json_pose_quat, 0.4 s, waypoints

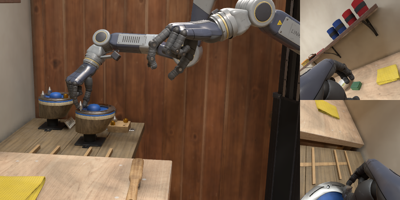R 482 -407 149, 0 0 -100, 94 35 0, 4, tips 15 33 124, 16 60 125, 7 45 63, -10 43 56, -22 42 51. L 453 169 361, 50 -7 -87, -86 7 -50, 36, tips 15 -21 125, 24 -72 125, 6 -72 125, -10 -40 66, -21 -39 59. Base. Camera 847 976 501, -40 -89 -23, -91 41 2
{"right": {"position": [0.482, -0.407, 0.149], "rotation": [0.000, 0.572, 0.820, -0.001], "gripper": 0.004, "thumb": [0.015, 0.033, 0.124], "index": [0.016, 0.060, 0.125], "middle": [0.007, 0.045, 0.063], "ring": [-0.010, 0.043, 0.056], "little": [-0.022, 0.042, 0.051]}, "left": {"position": [0.453, 0.169, 0.361], "rotation": [0.163, -0.653, 0.712, -0.202], "gripper": 0.036, "thumb": [0.015, -0.021, 0.125], "index": [0.024, -0.072, 0.125], "middle": [0.006, -0.072, 0.125], "ring": [-0.010, -0.040, 0.066], "little": [-0.021, -0.039, 0.059]}, "base": [0.000, 0.000, 0.000]}

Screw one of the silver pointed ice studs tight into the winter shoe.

{"right": {"position": [0.483, -0.407, 0.147], "rotation": [-0.002, 0.771, 0.637, -0.001], "gripper": 0.000, "thumb": [0.017, 0.051, 0.118], "index": [0.019, 0.043, 0.119], "ring": [-0.010, 0.042, 0.056], "little": [-0.021, 0.041, 0.052]}, "left": {"gripper": 0.035, "ring": [-0.010, -0.040, 0.065]}}
